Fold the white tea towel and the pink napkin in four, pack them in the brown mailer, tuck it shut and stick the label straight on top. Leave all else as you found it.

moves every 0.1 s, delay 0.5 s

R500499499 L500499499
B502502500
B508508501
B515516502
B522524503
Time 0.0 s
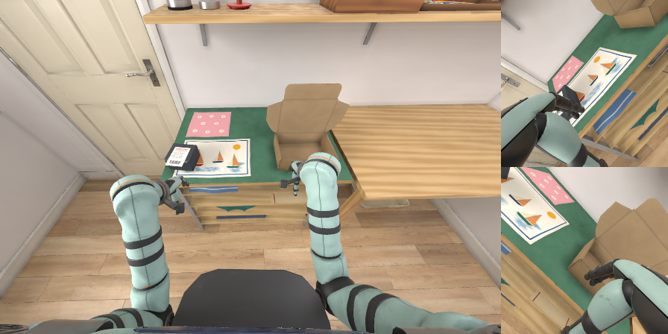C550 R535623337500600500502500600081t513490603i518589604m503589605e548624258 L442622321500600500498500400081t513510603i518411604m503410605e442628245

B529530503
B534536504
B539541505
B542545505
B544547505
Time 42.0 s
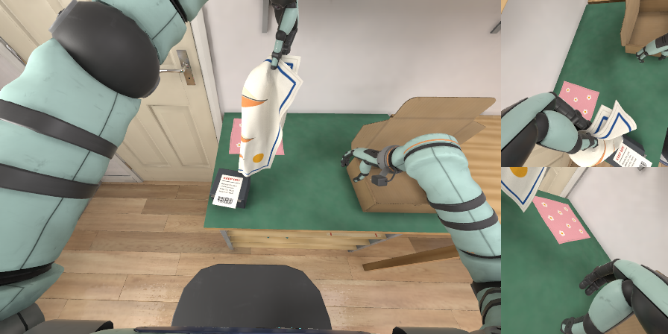C554 R574608326501600500475500597045t512511605i518568605m503569606e615597249 L510538343476585454458448426000t511467605i519460605m504459606e458521306

L501492487501518498500e499499500
L500493487501517499500e498496499
L499495491501511500500
hold
hold
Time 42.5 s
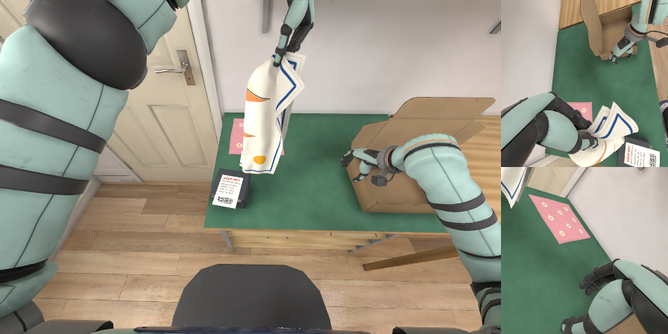C554 R574608326501600500475500597045t512511605i518568605m503569606e615597249 L512535337463587468434451443000t511467605i519460605m504459606e455518306

hold
hold
hold
L497498498
hold
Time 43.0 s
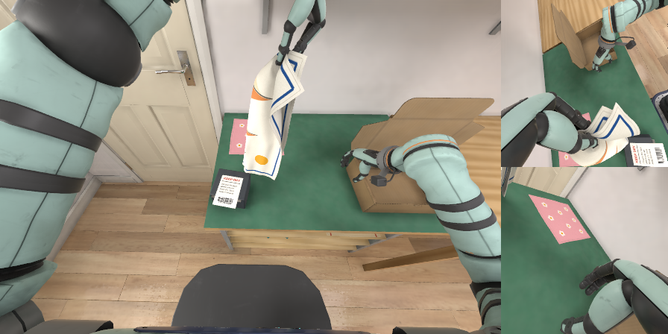C554 R574608327501600500475500597045t512511605i518568605m503569606e615597249 L512533333458588479422453460000t511467605i519460605m504459606e454518306

hold
hold
hold
hold
hold
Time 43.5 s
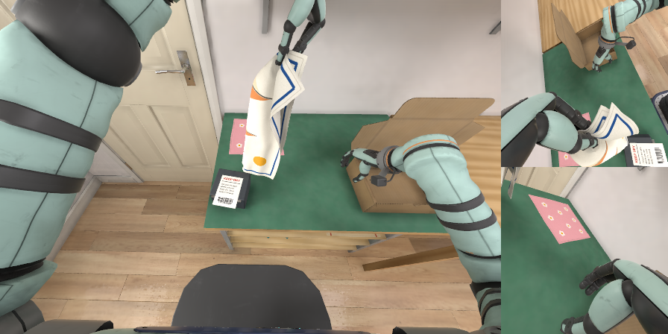C554 R574608326501600500475500597045t512511605i518568605m503569606e615597249 L512533333458588479422453460000t511467605i519460605m504459606e454518306

hold
hold
hold
B500497500
B500490500
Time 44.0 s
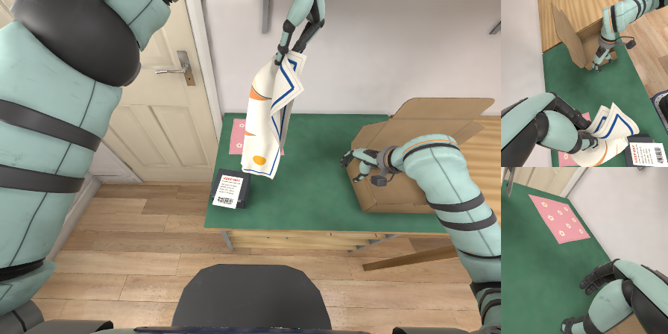C554 R574608326501600500475500597045t512511605i518568605m503569606e615597249 L512533333458588479422453460000t511467605i519460605m504459606e454518306

B500480500
R503500499500500501500 B499471499
B499463499
B499455499
B499448499
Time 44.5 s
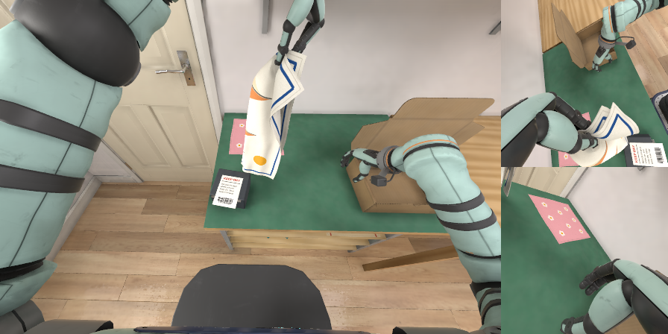C554 R574608326501600500475500597045t512511605i518568605m503569606e615597249 L512533333458588479422453460000t511467605i519460605m504459606e454518306

B499442500
B499438500
B499434499
B499433498
B499432499
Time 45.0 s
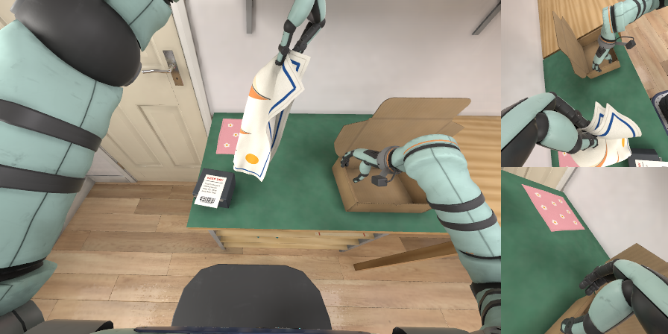C554 R574608326500600500475500597045t512511605i518568605m503569606e616598249 L512533333458588479422453460000t511467605i519460605m504459606e455518306

B498433499
B498435499
B499439499
B499443499
B499449499
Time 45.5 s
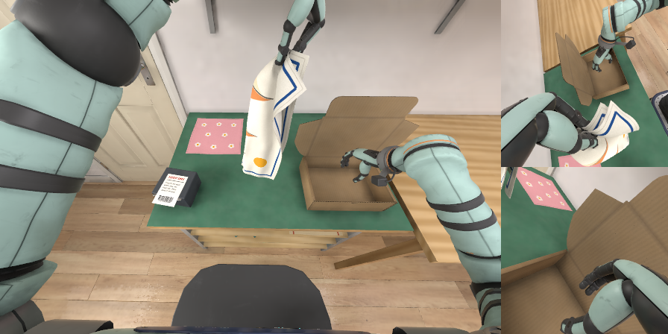C554 R574608327500600500475500597045t512511605i518568605m503569606e615598249 L512533333458588479422453460000t511467605i519460605m504459606e454518306

B499457499
B499464499
B499473500
B500482500
B500491500
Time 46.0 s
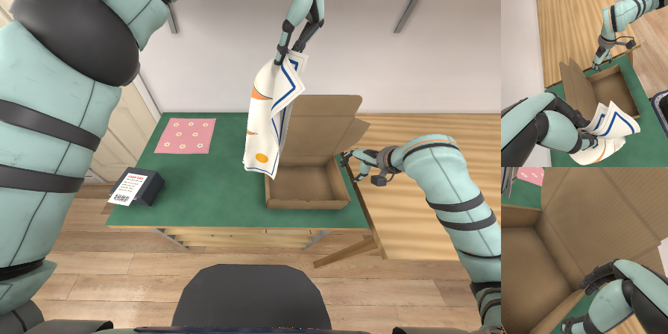C554 R573608327500600500475500597045t512511605i518568605m503569606e614598249 L511533333458588479422453459000t511467605i519460605m504459606e453518306

hold
hold
hold
hold
hold
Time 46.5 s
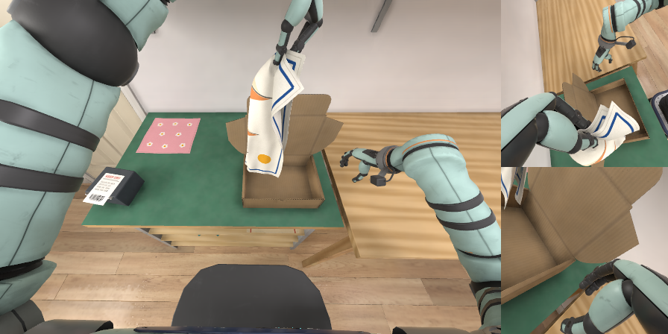C554 R573608327500600500475500597045t512511605i518568605m503569606e613597250 L511533333458588479422453459000t511467605i519460605m504459606e451518307

hold
hold
hold
hold
hold
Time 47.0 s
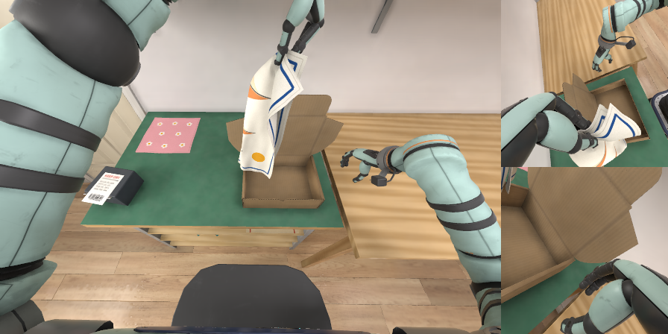C554 R574608326500600500475500597045t512511605i518568605m503569606e615598249 L512533333458588479422453460000t511467605i519460605m504459606e454518306

hold
hold
hold
hold
hold
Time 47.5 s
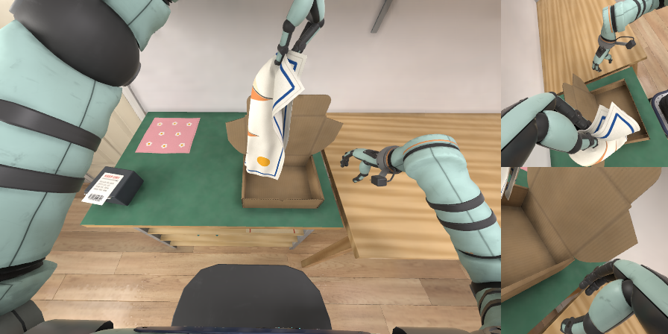C554 R574608327500600500475500597045t512511605i518568605m503569606e615598249 L512533333458588479422453460000t511467605i519460605m504459606e454518306

hold
hold
hold
hold
hold
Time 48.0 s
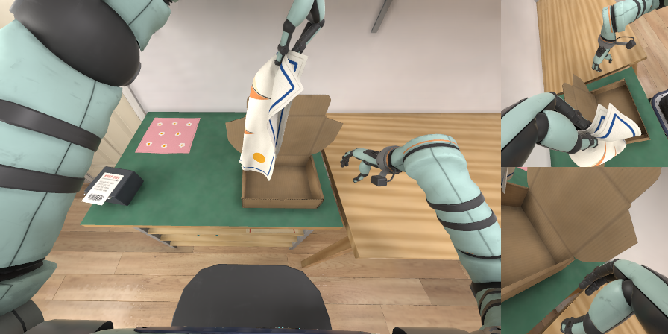C554 R574608327500600500475500597045t512511605i518568605m503569606e615598249 L512533333458588479422453460000t511467605i519460605m504459606e454518306

hold
hold
hold
hold
hold
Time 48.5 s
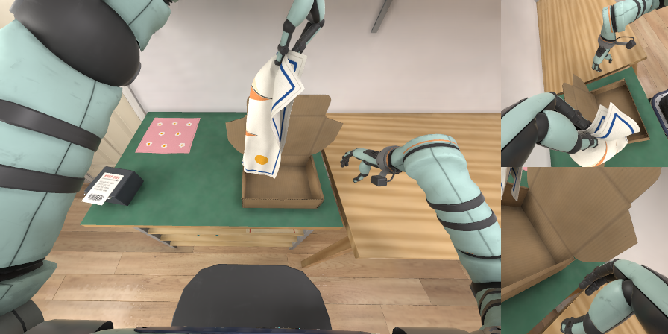C554 R574608327500600500475500597045t512511605i518568605m503569606e615598249 L512533333458588479422453460000t511467605i519460605m504459606e454518306

hold
hold
hold
hold
hold
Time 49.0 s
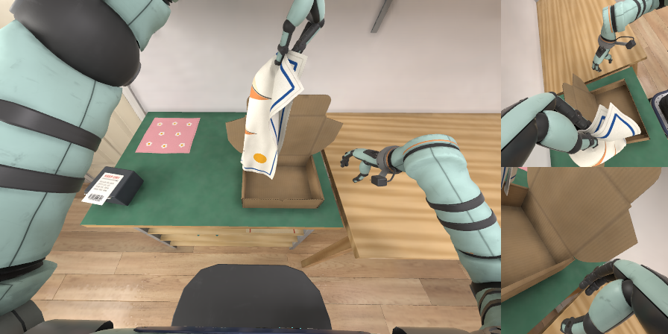C554 R574608327500600500475500597045t512511605i518568605m503569606e615598249 L512533333458588479422453460000t511467605i519460605m504459606e454518306

hold
hold
hold
hold
hold
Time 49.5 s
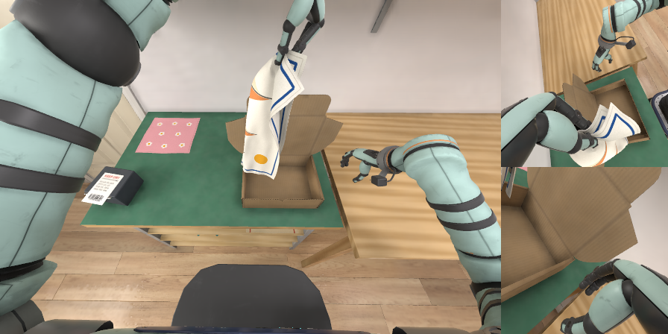C554 R574608327500600500475500597045t512511605i518568605m503569606e615598249 L512533333458588479422453460000t511467605i519460605m504459606e454518306

hold
hold
hold
hold
hold
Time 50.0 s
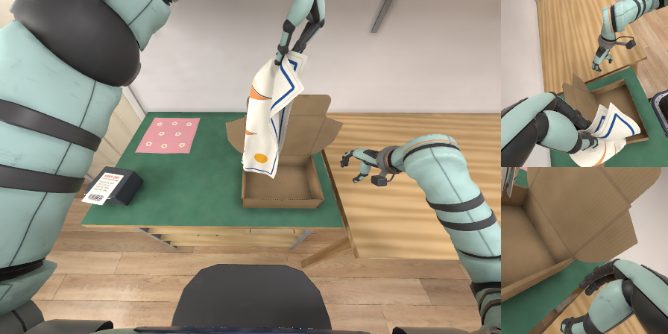C554 R574608327500600500475500597045t512511605i518568605m503569606e615598249 L512533333458588479422453460000t511467605i519460605m504459606e454518306

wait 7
L500500498500507498500
L502501498501514496500
L502501498501517496500
L502500498501517496500
L502501498501516496500e501507503
L501502498501516496500
L500503498501516496500
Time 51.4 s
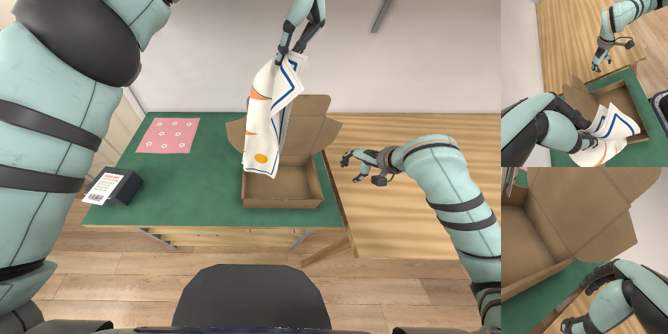C554 R574608327500600500475500597045t512511605i518568605m503569606e615598249 L512533333458589480419454463000t511467605i519460605m504459606e454518307

L500504498500517496500
L499507499500517495500
L497510499499516495500
L496513499499516495500
L495515499499516495500e492518504
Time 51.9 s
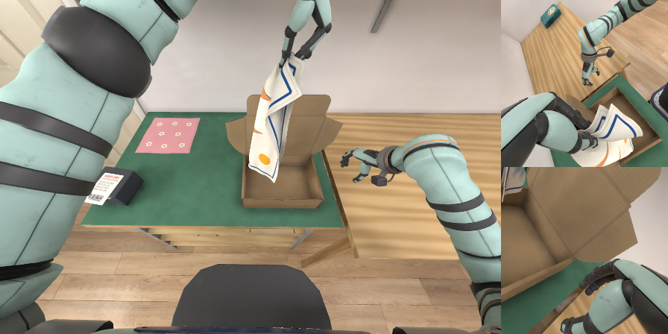C554 R574608327500600500475500597045t512511605i518568605m503569606e615598249 L514534333461592495409461489000t511467605i519460605m504458606e454523308

L494516499498515495500
L494514499498513495500
L496507499499508497500
L498501499500503499500
hold
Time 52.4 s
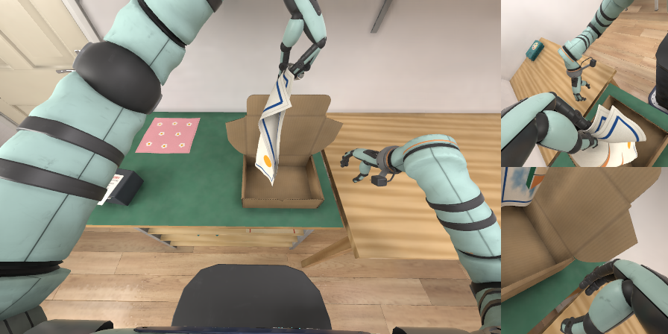C554 R574608327500600500475500597045t512511605i518568605m503569606e615598249 L514540334470595506407469519000t511467605i519460605m504458606e453532311

hold
hold
hold
hold
hold
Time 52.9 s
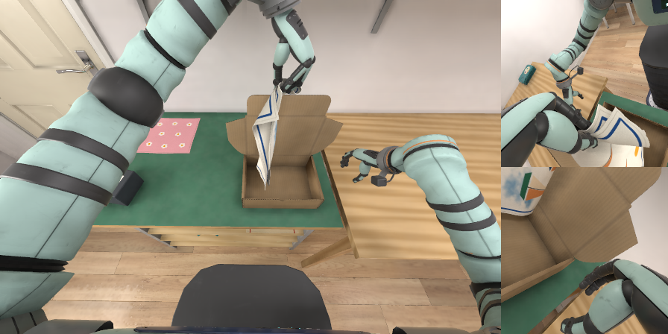C554 R574608327500600500475500597045t512511605i518568605m503569606e615598249 L513546334478597509410476537000t511467605i519461605m504458606e450539312

hold
hold
hold
hold
hold
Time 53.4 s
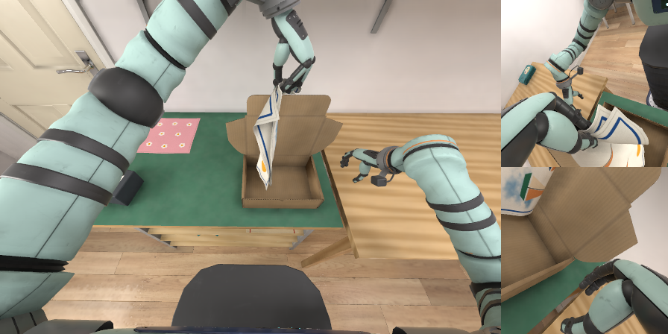C554 R574608327500600500475500597045t512511605i518568605m503569606e615598249 L512546334478597509410476537000t511467605i519461605m504458606e450539312

hold
hold
hold
hold
hold
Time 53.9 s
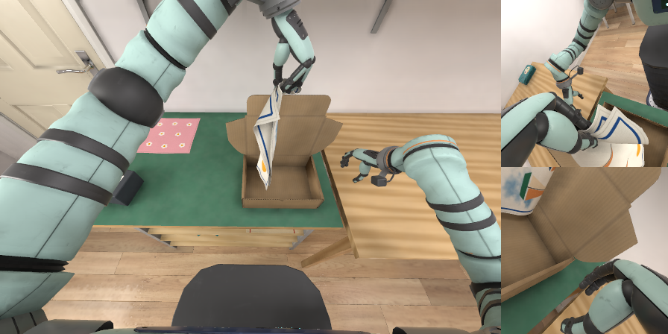C554 R574608327500600500475500597045t512511605i518568605m503569606e615598249 L512546334478597509410476537000t511467605i519461605m504458606e450539312

hold
hold
hold
hold
hold
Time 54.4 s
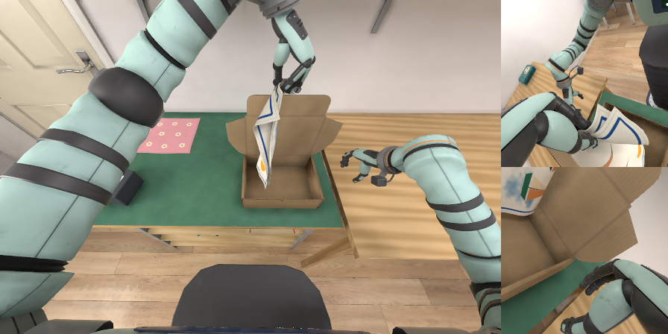C554 R574608327500600500475500597045t512511605i518568605m503569606e615598249 L512546334478597509410476537000t511467605i519461605m504458606e450539312

hold
L489507498500507499500
L481516497499513497500e481515504
L485524497498512497500
L496528497498508497500
L512528498498501497500
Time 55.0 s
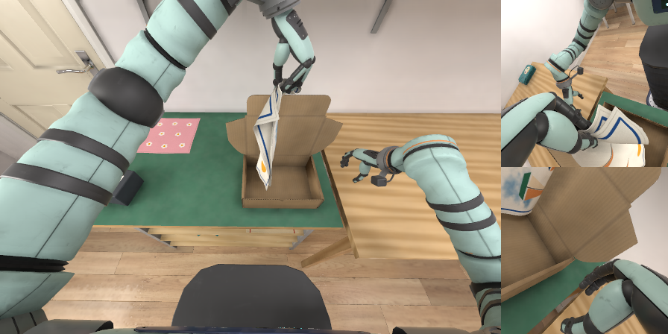C554 R574608327500600500475500597045t512511605i518568605m503569606e615598249 L512546334478597509410476537000t511467605i519461605m504458606e450539312

L524528499498494497500
L527528499499491497500
L526528500499490498500e513520495
L525529500499490498500e510513496
L525529500500491498500e511514495
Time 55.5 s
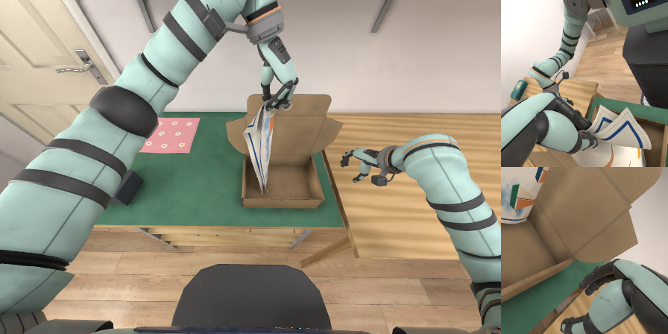C554 R574608326500600500475500597045t512511605i518568605m503569606e615597249 L508556333484598511417481552000t511467605i519461605m504458606e445548313

L526530500501491497500e515518494
L526530501501491497500
L526529501500491498500
L525529500500491498500
L524528500500491498500
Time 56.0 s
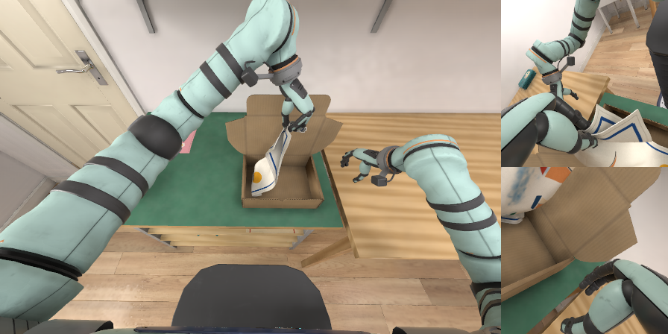C554 R574608327500600500475500597045t512511605i518568605m503569606e615598249 L522573333486599505409485539000t511467605i519461605m504458606e452559311

L522526500500492498500
L518520500501494498500e509503496
L512514500501495498500e503497500
L505506500e501497500
L500500499
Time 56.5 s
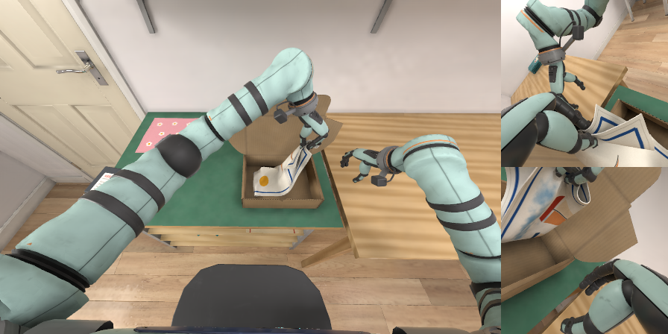C554 R574608327500600500475500597045t512511605i518568605m503569606e615598249 L537590334489599502403489523000t511467605i519461605m504458606e461568307

hold
hold
hold
hold
L499498499
